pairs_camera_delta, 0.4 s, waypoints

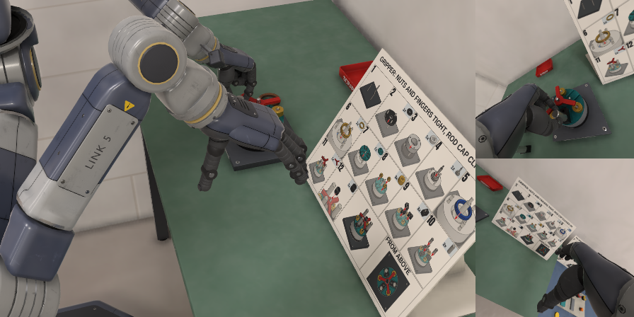R 15 20 820, 2 77 64, 96 -19 20, 96, tips 15 -12 123, 21 106 124, 4 106 125, -13 107 122, -28 104 102. L 3 -124 1316, 6 76 64, -86 37 -36, 4, tips 15 -34 124, 15 -61 125, 7 -45 62, -10 -43 56, -22 -41 51. Base. Camera 865, -2 -77 -64

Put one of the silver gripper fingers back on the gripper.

R: position x=+0 y=+0 z=+0 rotation rx=+0.0 ry=+0.1 rz=-0.1 thumb thumb_x=+0 thumb_y=+0 thumb_z=+0 | L: position x=+1 y=+0 z=+1 rotation rx=+0.3 ry=-0.2 rz=+0.2 grip=+3 thumb thumb_x=+0 thumb_y=+3 thumb_z=+0 index index_x=+0 index_y=-3 index_z=+0 middle middle_x=+0 middle_y=+0 middle_z=+0 ring ring_x=+0 ring_y=+1 ring_z=+0 little little_x=+0 little_y=+0 little_z=+0 | base forward=+0 left=+0 turn_left=+0.0
